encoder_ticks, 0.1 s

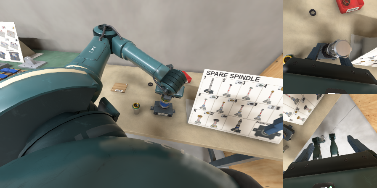R joints 110 44 -88 113 -70 98 -109, 387 -155 274, 0 0 -100, 0 -100 0, 110. L joints 101 48 -109 133 -123 92 116, 422 213 146, 50 27 -83, 48 -88 0, 57. Torso joints 335. Base. Head 46 46. Camera 85 58 504, 48 50 -72, 72 -69 0
3301,2545,1041,3335,1247,3165,809,110,3194,2591,810,3560,644,3090,3365,57,335,0,0,2048,2572,2572

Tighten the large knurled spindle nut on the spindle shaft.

3299,2546,1040,3337,1245,3163,809,110,3186,2470,821,3433,794,3215,3658,57,337,0,0,2048,2572,2571
